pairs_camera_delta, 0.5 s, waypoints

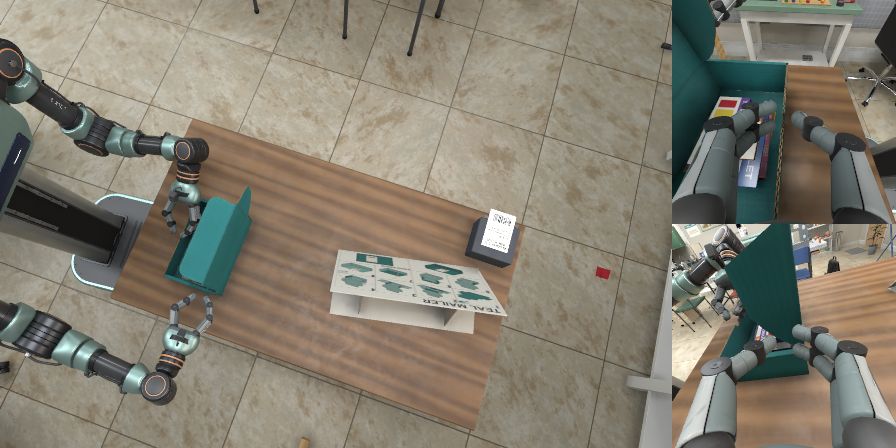R -368 204 1187, 24 -82 52, 93 34 11, 17, tips 0 -17 144, 12 17 146, -12 17 146. L -447 18 1268, -24 93 28, -96 -28 11, 16, tips 0 17 145, 12 -16 147, -12 -16 146. Base. Camera 1327, -1 -24 -97

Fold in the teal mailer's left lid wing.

R: position x=-77 y=-69 z=+34 rotation rx=-12.3 ry=+2.1 rz=-4.6 grip=+4 thumb thumb_x=+0 thumb_y=-2 thumb_z=+1 index index_x=+0 index_y=+1 index_z=+0 middle middle_x=+0 middle_y=+1 middle_z=+1 | L: position x=+79 y=-93 z=-4 rotation rx=-1.4 ry=+9.2 rz=+2.0 grip=+14 thumb thumb_x=+0 thumb_y=+6 thumb_z=+1 index index_x=+0 index_y=-6 index_z=+0 middle middle_x=+0 middle_y=-6 middle_z=+1 | base forward=+0 left=+0 turn_left=+0.0
